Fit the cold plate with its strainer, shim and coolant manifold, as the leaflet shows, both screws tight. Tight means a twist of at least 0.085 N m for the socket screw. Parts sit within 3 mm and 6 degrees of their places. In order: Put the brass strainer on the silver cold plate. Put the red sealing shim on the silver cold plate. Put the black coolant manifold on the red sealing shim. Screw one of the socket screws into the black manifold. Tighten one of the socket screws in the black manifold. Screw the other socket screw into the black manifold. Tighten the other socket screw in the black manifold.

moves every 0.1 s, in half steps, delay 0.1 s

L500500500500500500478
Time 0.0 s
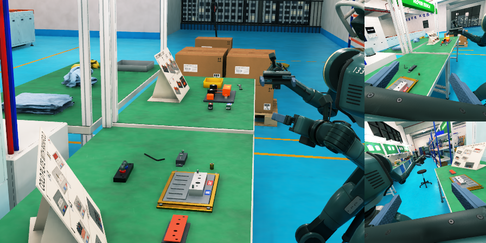C514 R597587726490507401401502511110e667622787 L579590593467508594589536529110e657628558

R491510504504502500500 L491504515
R478524509513504499500 L478508535499500498500
R469538513523508497500 L464518559496498495500
R469546515531510496500 L451526575494496492500
R471550514536512493500 L446534583494494490500
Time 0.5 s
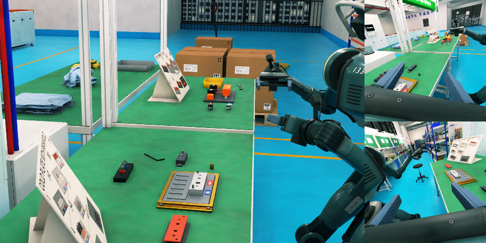C514 R592594728485522404401501516110e666618790 L572593604466511593590534529088e653629560

R471550514538512493500 L444538584491494489500
R471550514536512493500 L444542584489492485500
R470548517536514493500 L444544584489492483500e453502522
R470542517532512493500 L446546583487492484500e449502528
R472530516524508494500 L447548581486494482500e446500531
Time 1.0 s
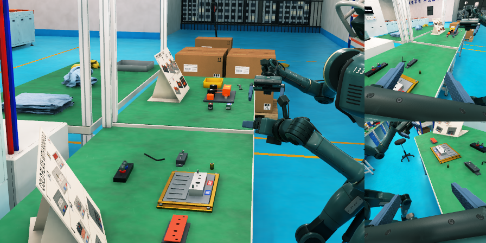C514 R584607732477552418404500527110e663607796 L558604626463524590592525531088e642629565

R479518511514506496500 L447552581485492480500
R490508506 L447554581485492480500
L449554580485494480500
L450556577487494479500
L452560577487494479500
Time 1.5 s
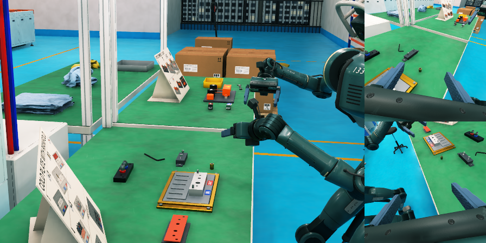C514 R581609734476557422404500529110e662604798 L544618646464541584593513534088e627628575

L454564576485494480500
L455566573485496480500
L459570572486496482500e455492569
L466566560489498485500e467496561
L478558542494498490500
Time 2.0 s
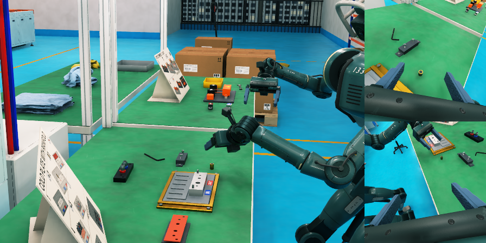C514 R581609734476557422404500529110e662604798 L533634665469556577593502536088e614626591

L487538521
hold
L500504500
hold
hold
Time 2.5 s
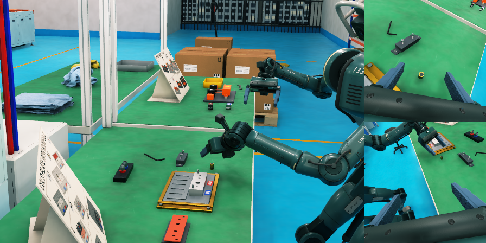C514 R582609734476557422404500529110e662604798 L531639667470557576593500537088e614626594

hold
L493514505499500498460
L489528509499500498460
L491538515500500500460
L494540516500500500460
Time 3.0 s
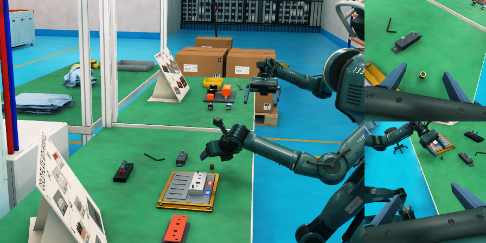C514 R581609734476557422404500529110e662604798 L529644669470557576593500537070e613626596

L496534510500500500468
L496522506
hold
hold
L500500500
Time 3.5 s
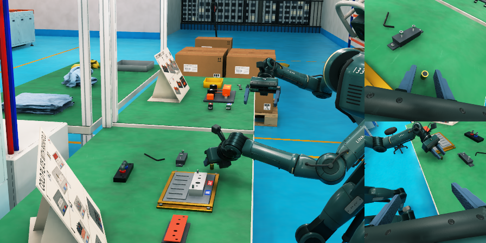C514 R581609734476557422404500529110e662604798 L529649671470557576593500537038e613627598

hold
hold
hold
L500500500500500500472
hold
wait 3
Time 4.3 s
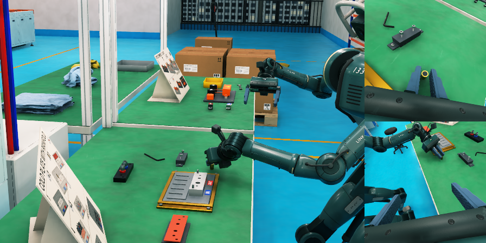C514 R581609734476557422404500529110e662604798 L529649671470557576593500537013e613627598

hold
L500492500
L500478500500500500496
L496454486500498500500
L489430463500494500500
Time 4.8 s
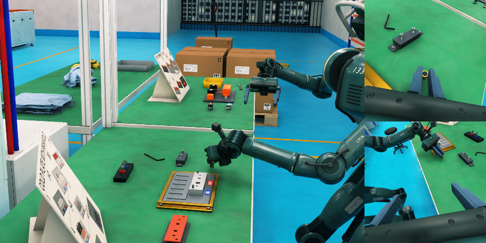C514 R581609734476557422404500529110e662604798 L529645670470558576593500537013e612626597

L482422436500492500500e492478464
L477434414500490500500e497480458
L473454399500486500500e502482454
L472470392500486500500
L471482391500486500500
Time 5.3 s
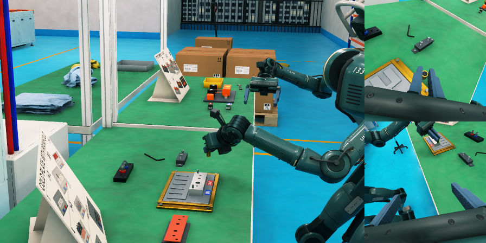C514 R581609734476557422404500529110e662604798 L523630647462557572588500547013e612621585

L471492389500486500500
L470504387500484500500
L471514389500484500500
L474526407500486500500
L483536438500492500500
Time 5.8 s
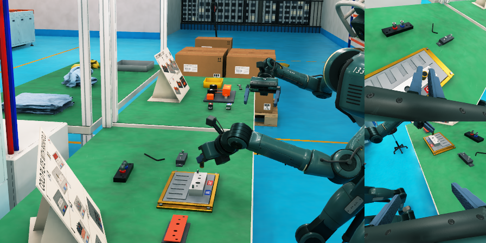C514 R582609734476557422404500529110e662604798 L516631619453557567582500558013e615617576

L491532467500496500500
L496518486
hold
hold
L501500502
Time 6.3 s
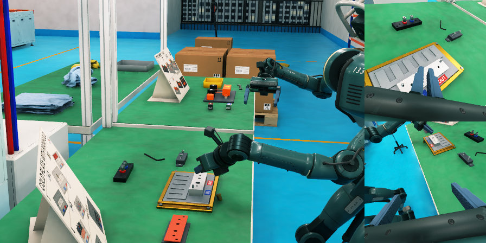C514 R582609734476557422404500529110e662604798 L515635615452557566581500559009e615618576

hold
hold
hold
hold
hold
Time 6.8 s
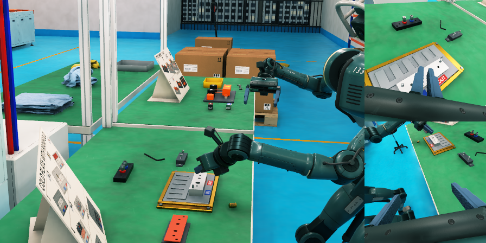C514 R581609734476557422404500529110e662604798 L515636615452557566581500559009e615618576

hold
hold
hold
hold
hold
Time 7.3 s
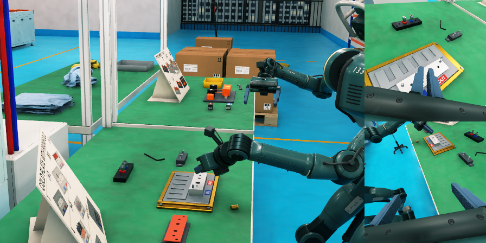C514 R581609734476557422404500529110e662604798 L515635615452557566581500559009e615618576

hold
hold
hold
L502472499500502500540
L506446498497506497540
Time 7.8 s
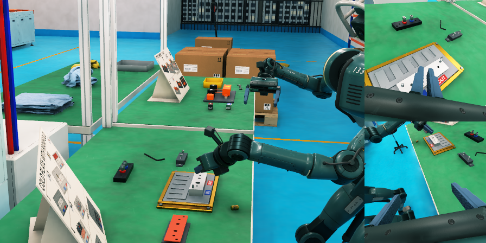C514 R581609734476557422404500529110e662604798 L515634615452557567581499559011e615617575

L518432490485522491540
L532440484472538486540
L539458479465548484540
L543480478461550486540
L542494476460550488540
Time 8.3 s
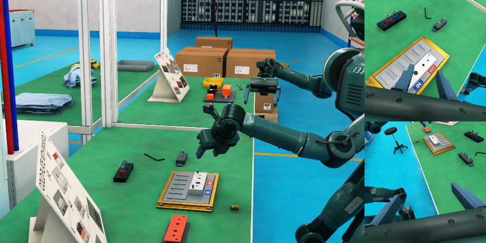C514 R581609734476557422404500529110e662604798 L523621611480577561595500530056e606601574

L541500474459550491532
L538506471457550496500
L535510470459550500500
L534512468458550504500
L533512469460550508500e504478479
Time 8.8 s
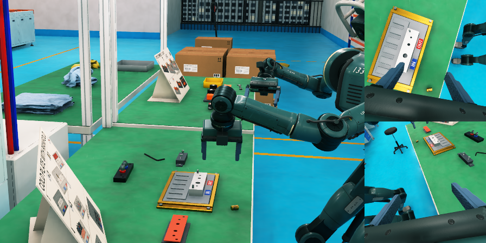C514 R581609734476557422404500529110e662604798 L533623603504595531599500485088e602591575

L530514468459550511500e514474466
L528518469461550514500
L526520469462550518500
L523522471465550521500
L523522471467548525500
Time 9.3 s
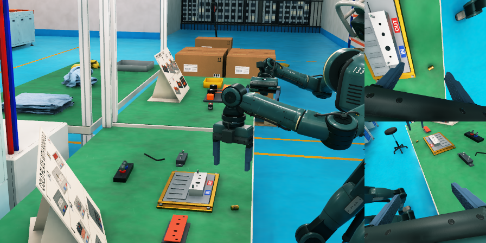C514 R581609734476557422404500529110e662604798 L540628595496600495582500443088e607589565

L521524472470548528500
L517526473474548531500
L515530474475550532500
L514536477478550535500
L513540479482548536500
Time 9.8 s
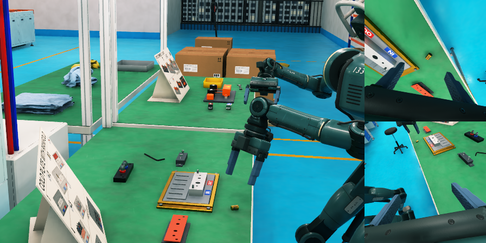C514 R581609734476557422404500529110e662604798 L545635588462590479549500413088e622592552

L506544484488536529500
L500542489493524518500
L498528494495512509500
hold
hold
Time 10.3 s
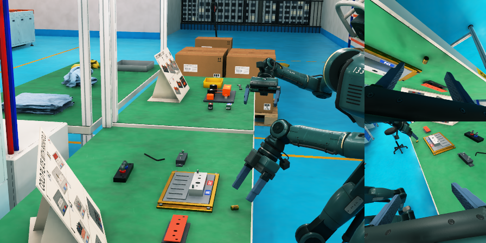C514 R582609734476557422404500529110e662604798 L546643586445582482530499405088e632594546

hold
L499502498502500499460
L497506499503500501460
L497510499500500500460
L497512499500500500461
L498512501
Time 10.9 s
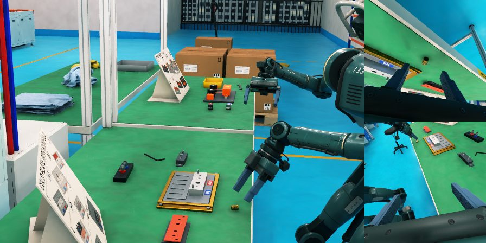C514 R581609734476557422404500529110e662604798 L545645586445582483530500405059e632594546

L497512499
L497512499
L497512499
L497512499
L496512500
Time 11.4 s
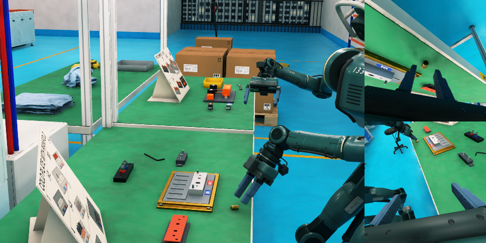C514 R582609734476557422404500529110e662604798 L544648586445582483530500405038e632595547

L496512500
L498512501
L498510501
L497510499
L497512499
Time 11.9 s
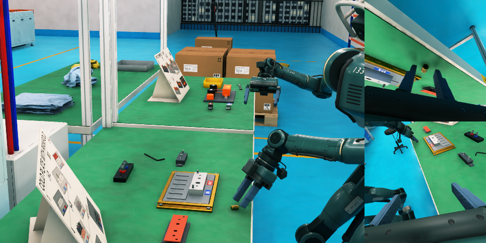C514 R582609734476557422404500529110e662604798 L544651586445582483530501405038e631596548

L497512499
L497512499
L497512499
L497512499
hold
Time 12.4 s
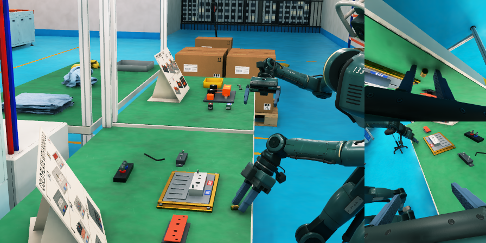C514 R582609734476557422404500529110e662604798 L543654585445582483530500405038e631598548

L500500500
hold
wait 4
L500500500500500500472
hold
hold
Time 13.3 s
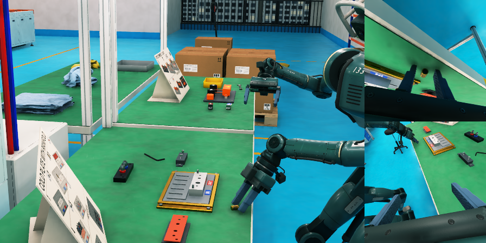C514 R581609734476557422404500529110e662604798 L543654585445582483530500405033e631598548

hold
hold
hold
L500496500
L500484500500500500496
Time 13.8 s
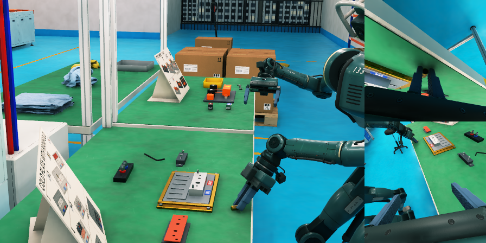C514 R581609734476557422404500529110e662604798 L543654585445582483530500405013e631597548

L501466497501496497500
L510442487507480486500
L519430479511462474500
L524438475517452467500
L527456476520448465500
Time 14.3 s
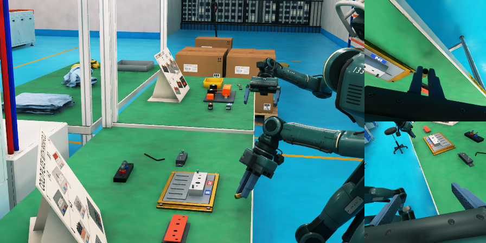C514 R582609734476557422404500529110e662604798 L546640582462590479551501414013e627592549

L527466476523448467500
L527472478526448469500
L526476478530448472500
L526480478530448474500
L523480477532448478500
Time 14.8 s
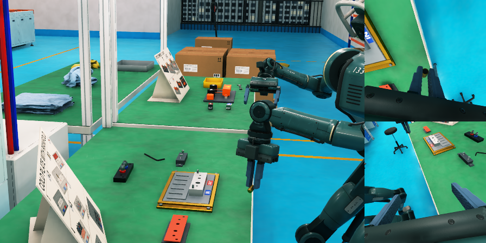C514 R581609734476557422404500529110e662604798 L553633576495600494585501447013e624590550

L521480478536448483500
L521482478538448486500
L519484479537448489500
L519486477538448493500
L516484476540446496500
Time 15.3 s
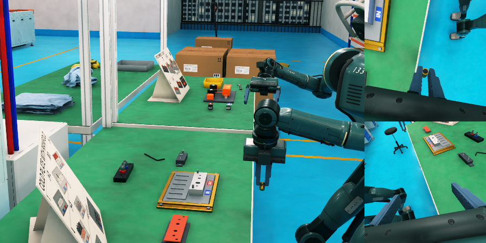C514 R581609734476557422404500529110e662604798 L559628570502596528600500493013e631589546

L517484473539446501500
L515484470539448505500
L517486463539448510500
L517486458535450511500
L521488457526462511500
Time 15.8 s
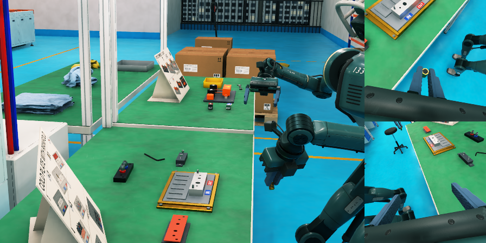C514 R582609734476557422404500529110e662604798 L563625561476580555592500540013e651586538

L519492464516476508500
L510496478509488505500
L503500492
hold
hold
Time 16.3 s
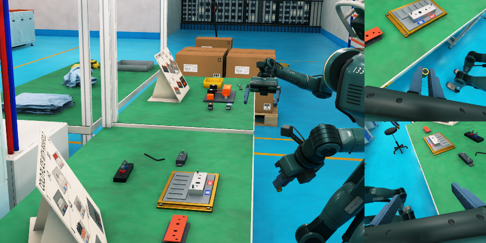C514 R581609734476557422404500529110e662604798 L566623556467575558587500550013e658582536

B500500499
B501500491
B504500477
B506500460
B509499446
B510499436
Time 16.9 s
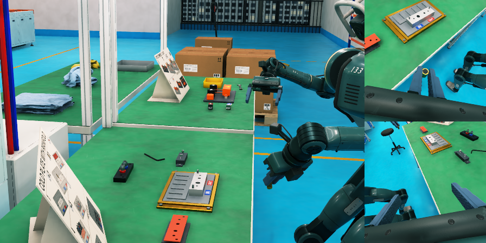C514 R585609741470557424407500537110e673604799 L555624566472575560590500543013e642582538

B511499430
B511499427
B511499427
B510499432
B509499441
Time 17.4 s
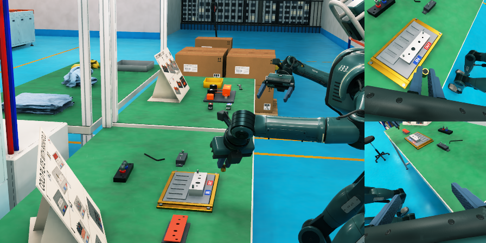C514 R601609763451557434420500559110e700604796 L527624601488575565598500518013e604582552

B507500454
B505500468
B503500484
hold
hold
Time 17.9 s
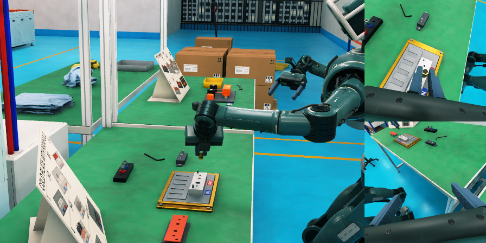C514 R610609772443557441428500569110e711604793 L516624620496575566600500506013e590582560

hold
hold
hold
L499502492504492500500
L499504483512484502500
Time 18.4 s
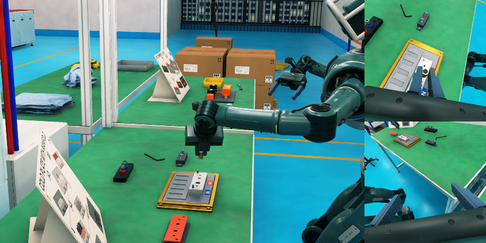C514 R610609771444557440427500569110e710604793 L517624619495574567600500508013e591581559

L499510481518478501500
L497516484521474504500
L496528484522470506500
L495538483519470505500
L494548485514478503500
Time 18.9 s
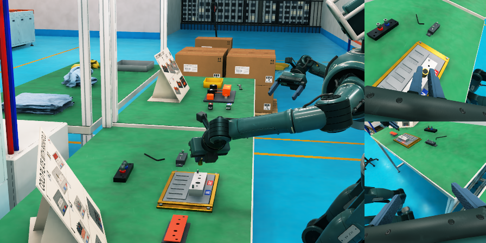C514 R610609771444557440427500569110e710604793 L516629615475561575595500531013e598573555

L496548491508486503500
L499532498
hold
hold
hold
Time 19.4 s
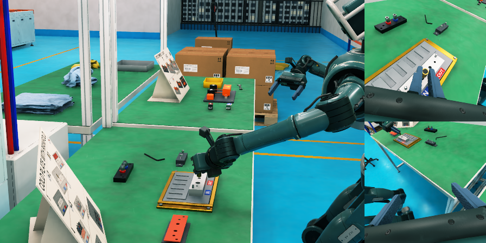C514 R610609771444557440427500569110e710604793 L516636614470558576593500537013e598573555

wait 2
L499502498502500499500
L497506499
L496510500
L496512500
L497512499
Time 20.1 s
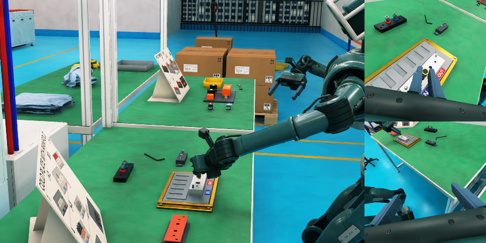C514 R610609771444557440427500569110e710604793 L515637614470557576593500537013e598575555

L500512500
L500512500
L500512500
L499512498
L499512498
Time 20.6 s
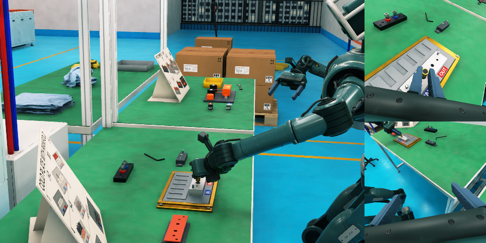C514 R610609771444557440427500569110e710604793 L515640614470557576593500537013e597577556

L500512500
L501512502
hold
L500504500
hold
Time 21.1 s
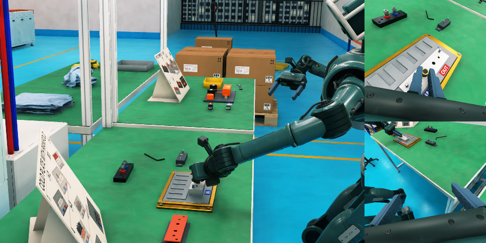C514 R610609771444557440427500569110e710604793 L515643613470557576593500537013e596578556

hold
L500500500500500500511
hold
hold
hold
hold
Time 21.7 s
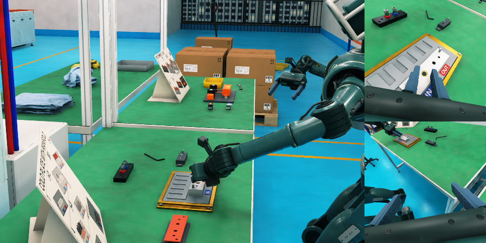C514 R610609771444557440427500569110e710604793 L515643613470557576593500537024e596578556

hold
L499470498500500500540
L497442493502498499540
L488420472503488501540
L476418449505476502540
L465436428509460505540
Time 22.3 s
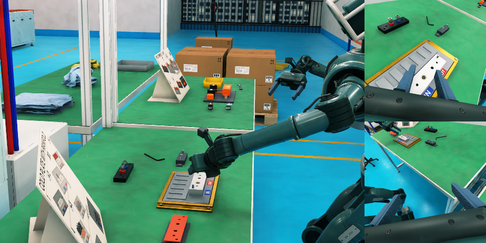C514 R610609771444557440427500569110e710604793 L513631610465556575591500542051e600569554

L458462416509444505533
L460486419506436504500
L466498430504434505500
L472506438502434504500
L475508441502434504500
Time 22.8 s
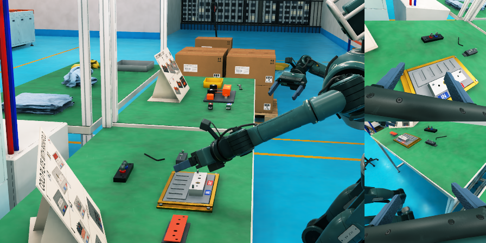C514 R610609771444557440427500569110e710604793 L504624590429550550557499582088e608560552

L479508446501434502500
L483510449501434502500
L485512450499432503500
L486510452499432503500
L489512453499432503500
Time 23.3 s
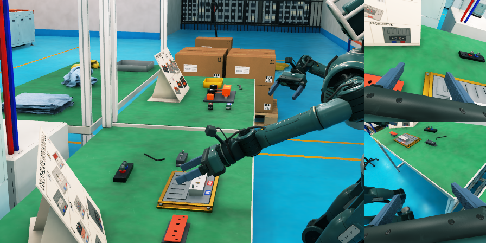C514 R610609771444557440427500569110e710604793 L500627576412548501501499600088e609567551

L491512452498432501500
L494512455498434501500
L497514456498432501500
L498516455498432501500
L499518457498432501500
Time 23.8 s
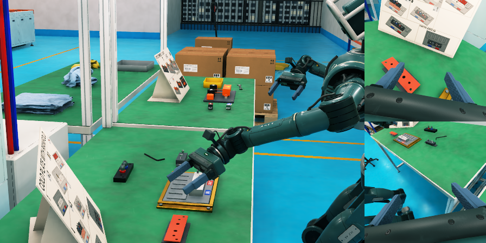C514 R610609771444557441427500569110e710604793 L498630564427547451444500583088e595576556

L502520458498432501500
L503522460500432500500
L504526459500434500500
L505528461498436501500
L505532470498448501500
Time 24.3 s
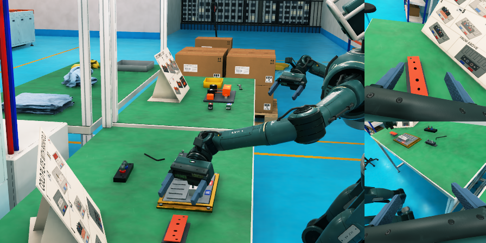C514 R610609771444557441427500569110e710604793 L498636553468546417407500536088e579588570

L503532477500464500500
L503522486500482500500
L501508493
hold
hold
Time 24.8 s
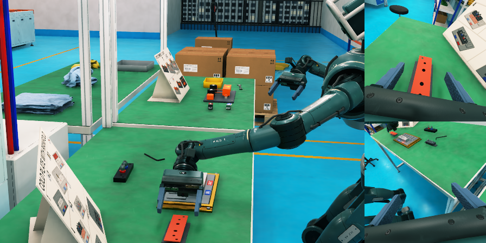C514 R610609771444557441427500569110e710604793 L499641549487546412401500514088e574592577

L498512494499502498484
L497526488
L496536486
L498536486
L499528487
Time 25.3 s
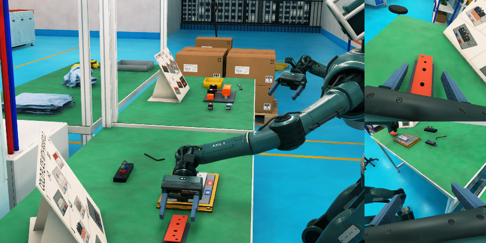C514 R610609771444557441427500569110e710604793 L498646547487545412401501515072e574595579

L499518492
hold
hold
hold
L500500500500500500465
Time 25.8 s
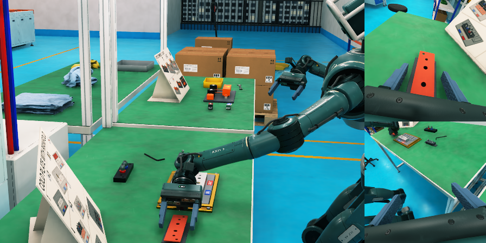C514 R610609771444557440427500569110e710604793 L498649546487545412401500515072e573596579

hold
hold
hold
hold
hold
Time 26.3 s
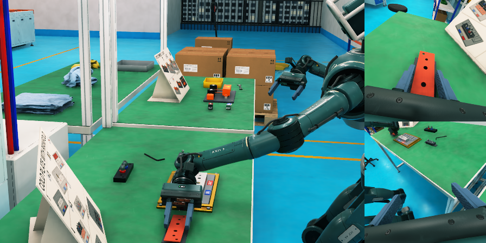C514 R610609771444557440427500569110e710604793 L498649545487545412401501515041e573596579

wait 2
L500492500500500500495
L498478501
L498460510500512500500
L496442526500536500500
L497440538501554502500
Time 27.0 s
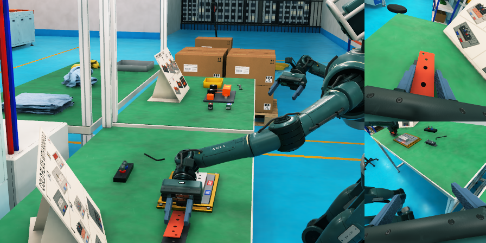C514 R610609771444557440427500569110e710604793 L498644547481545413402501522041e577591573

L500452546499562503500
L500470552498564501500
L499478555499564498500
L499482555500564500500
L502486556500566500500
